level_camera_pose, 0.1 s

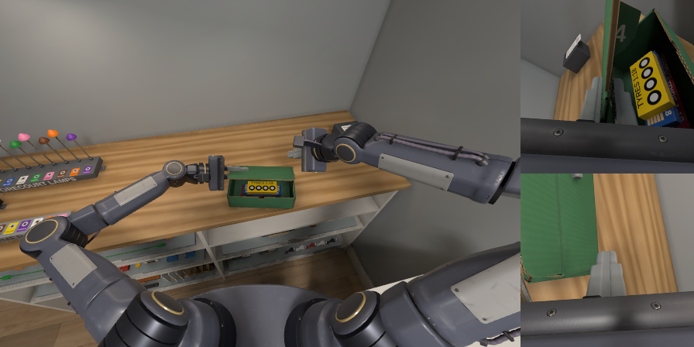R 98 446 447, -45 70 55, 1 -61 79, 0. L -55 547 463, 95 22 22, -5 80 -60, 10. Base. Head 0 50. Camera 673, 0 77 64, 100 0 0
R525611362455570555501439579000 L486637366595522522495580440010 B500500500 E500500

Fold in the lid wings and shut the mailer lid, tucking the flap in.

R510613359457574553502443582000 L486637366595523522495580440000
